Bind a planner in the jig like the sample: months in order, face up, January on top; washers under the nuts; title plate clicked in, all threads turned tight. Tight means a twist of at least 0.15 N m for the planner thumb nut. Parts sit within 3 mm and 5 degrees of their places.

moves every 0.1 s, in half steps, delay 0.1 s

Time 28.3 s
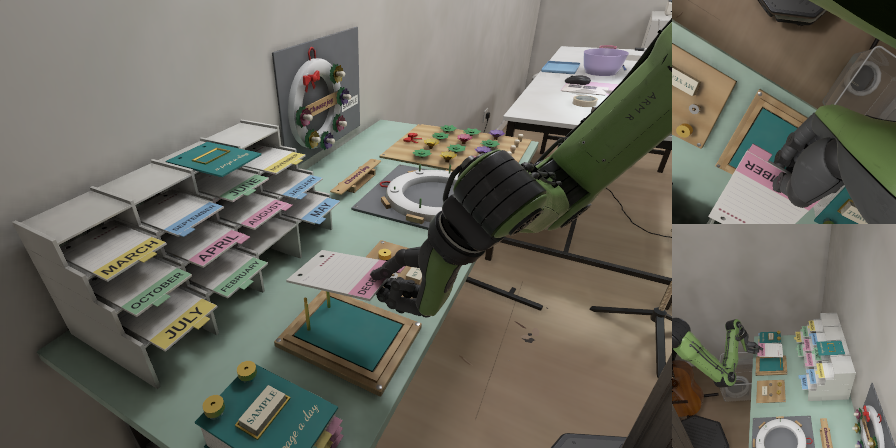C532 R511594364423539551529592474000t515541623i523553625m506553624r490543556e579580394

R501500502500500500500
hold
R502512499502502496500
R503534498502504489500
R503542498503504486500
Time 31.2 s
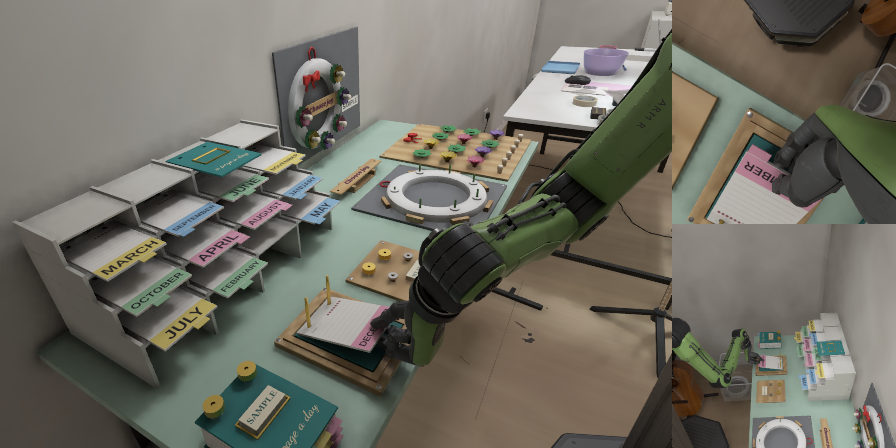C532 R511618365431549553542587474001t515539624i524554625m506554625r490543556e583583390

Rt500497499i500504499m500503499
Rt500494500i500506500m500507500r500498504
Rt500494501r500499505
R503500498r500499505
R516502492499500498500r500499506
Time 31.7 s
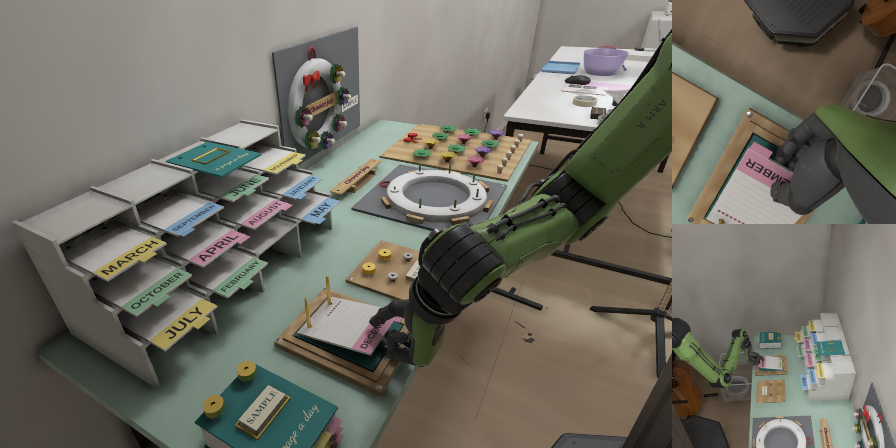C532 R511618364431549553542587474014t514533623i524562625m506561625r490542559e583583390

R528504484497498495500
R535508481496498493500r500499504
R537506480496500493500
R528478484
R515448490498500501500r500500501
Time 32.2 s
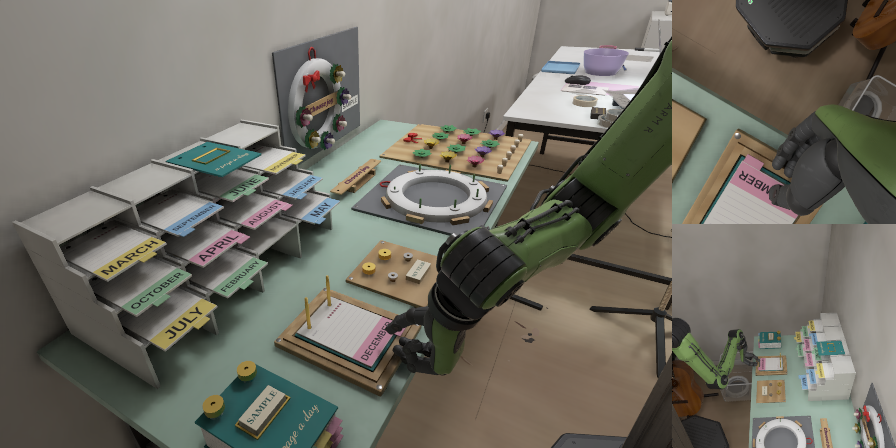C532 R520617360433555551546584471016t514531624i524562625m506562625r490540565e588585387

R497440499502498506500
R487448509504496509500
R488470511
R495490503
R498498501
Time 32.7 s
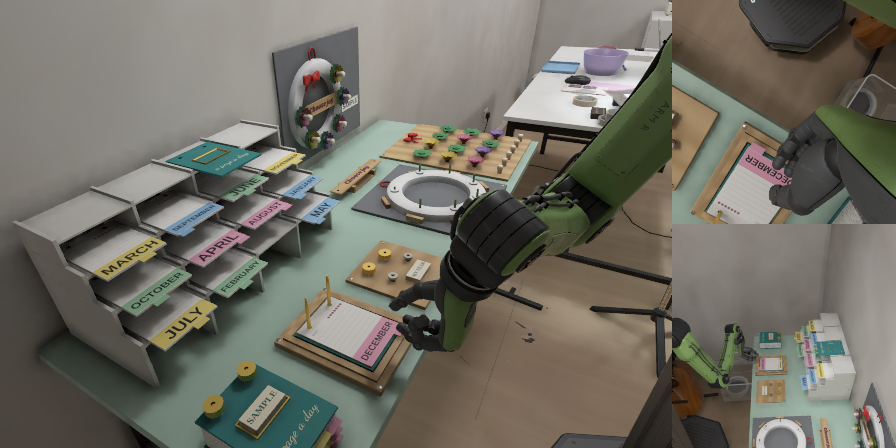C532 R518607360430551550543586473016t514531624i524562625m506562625r490540566e585584389

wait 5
R500500500
hold
hold
B500500497
R500500500 B500500487
B500500472
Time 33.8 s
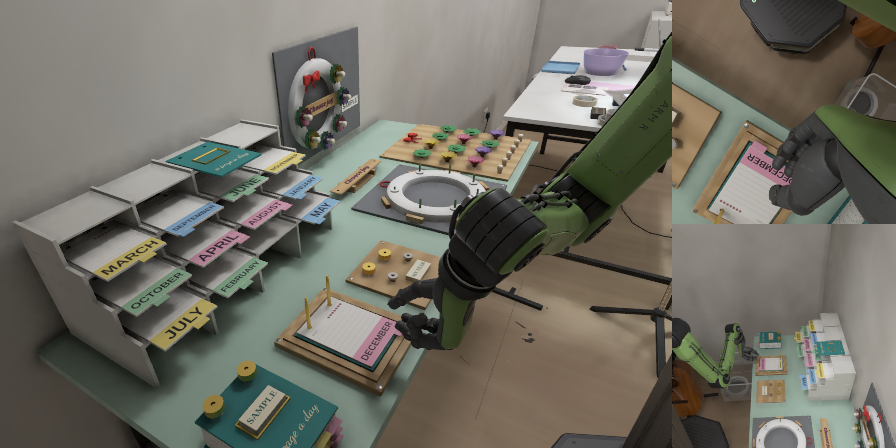C532 R518607361430551551543586473016t514531624i524562625m506562625r490540566e585584390

R499500503 B500500457
B500500446
R501500502 B500500438
B500500432
B500500428
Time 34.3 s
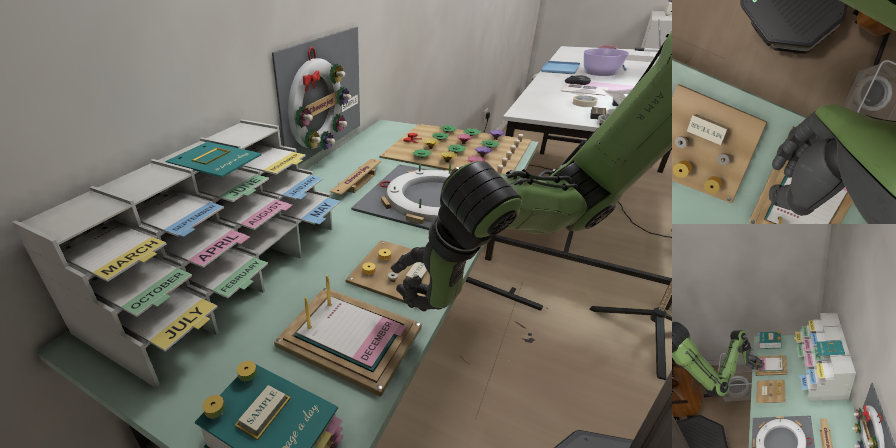C532 R523607387441550563537586465016t514531624i524562625m506562625r490540566e595584404

R501500502 B499500428
B499500431
B500500438
B500500447
R499500498 B500500458
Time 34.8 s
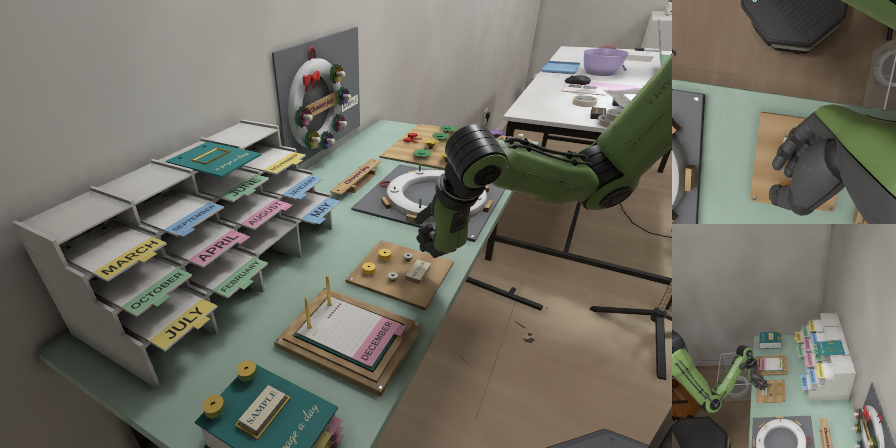C532 R537607420459550576527586457016t514531624i524562625m506562625r490540566e611584417

B500500471
R499498498 B500500485
hold
hold
hold
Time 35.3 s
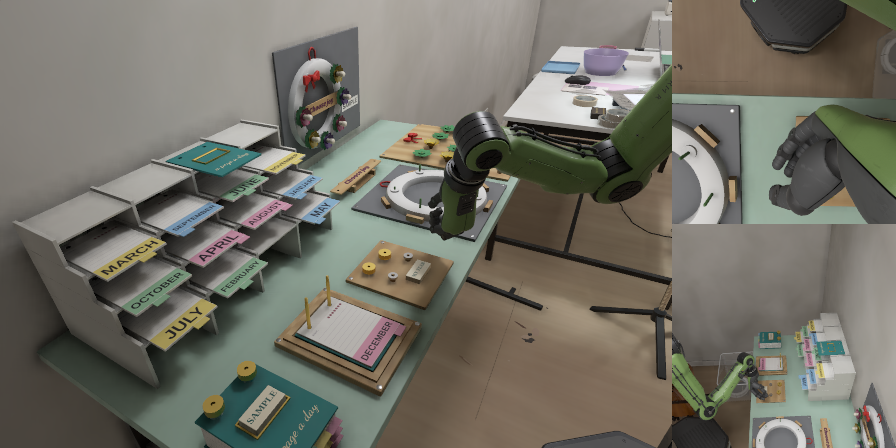C532 R543607428465550579523586455016t514531624i524562625m506562625r490540566e614584419

R500500500
hold
hold
R459488503501488502500
R416476508503476505500
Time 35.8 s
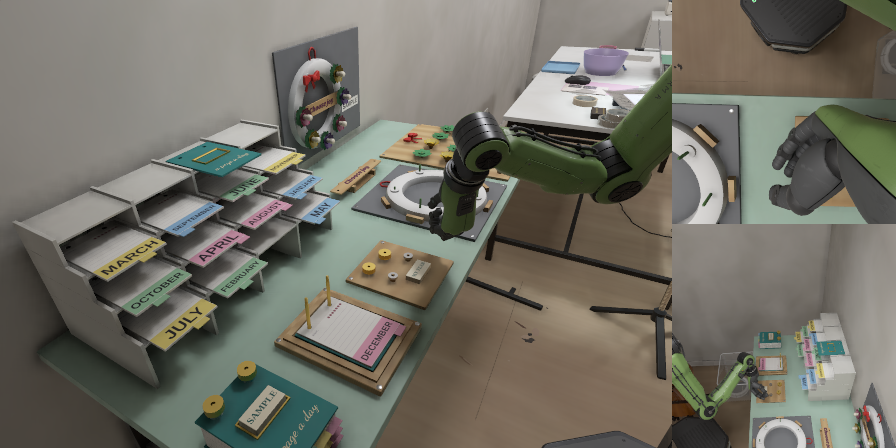C532 R539606428462550578525587456016t514531624i524562625m506562625r490540566e612583418

R391466513505470504500
R385460514507466503500
R385450514508466504500
R385444514509466506500
R386438516511466505500
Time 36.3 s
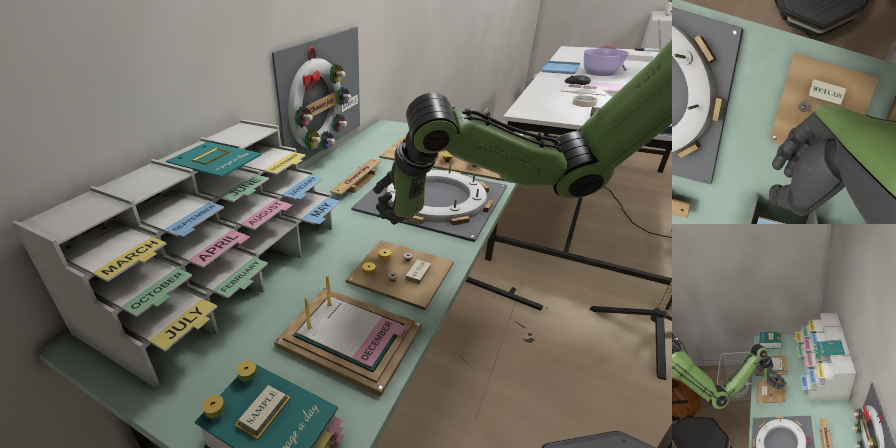C532 R507593432438543566532590471016t514531624i524562625m506562625r490540566e591576416

R390442518511468505500
R397464530508476504500
R410490541505486504500
R423500544
R435502543
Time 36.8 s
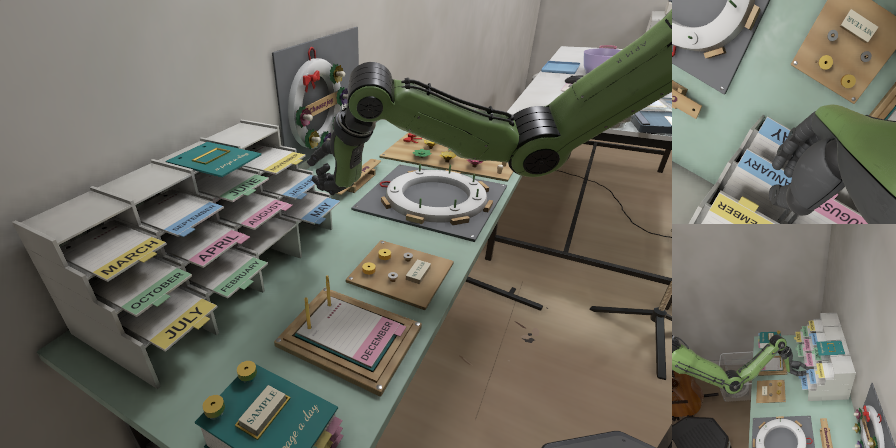C532 R482585440426538556534592483016t514531624i524562625m506562625r490540566e573563415

R448502534
R463502524
R482500512
R495500503500500500500
hold
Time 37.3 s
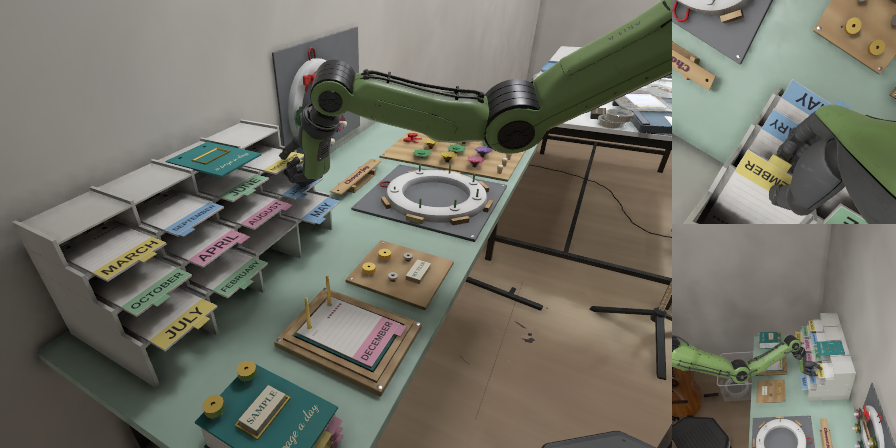C532 R471585447426538555534592483016t514531624i524562625m506562625r490540566e566556415

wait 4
R501500497
hold
R499500498
hold
hold
Rt501503500i500496500m500496500
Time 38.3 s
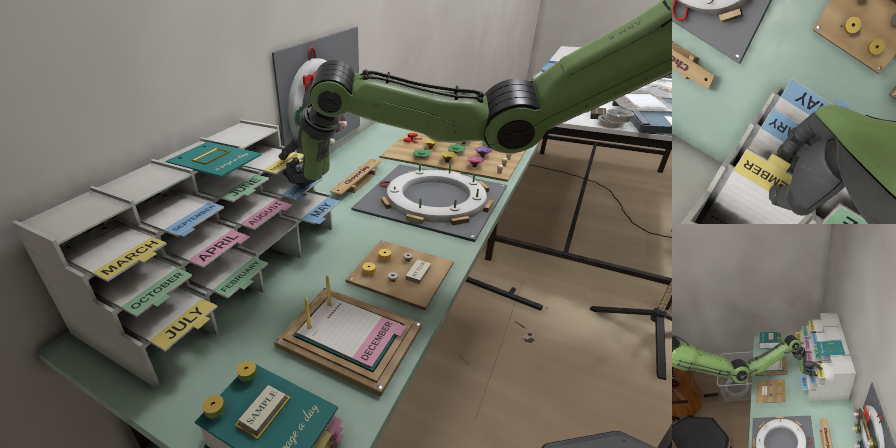C532 R471586446426538555534592482016t514531624i524562625m506562625r490540566e566556414

hold
Rt500503500i500495500m500496500
Rt500503500i500495500m500495500
Ri500495500
Rt500503500i500495500m500495500
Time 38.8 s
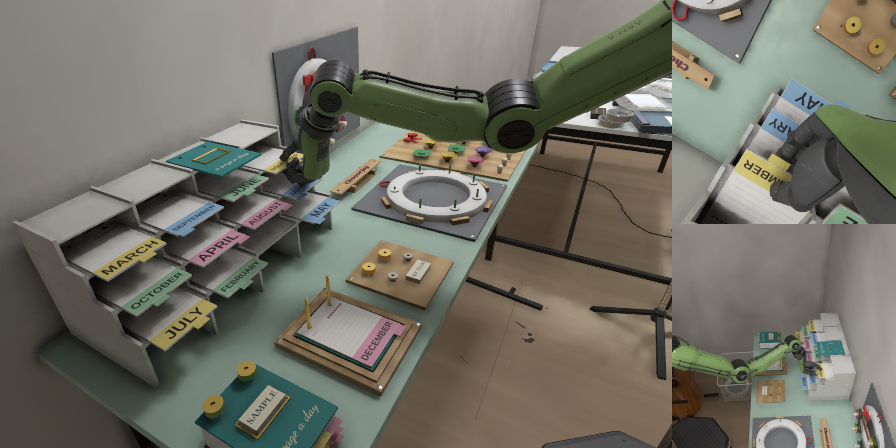C532 R471586446426538555534592482005t515536624i524555625m506556625r490540566e566556414

Rt500503501i500495500m500495500
Rt500501501i500499500
Rt502522491i497489495m499491495r500500499
Rt506543474i494478488m498482487r500500497
Rt510553456i492470481m498474479
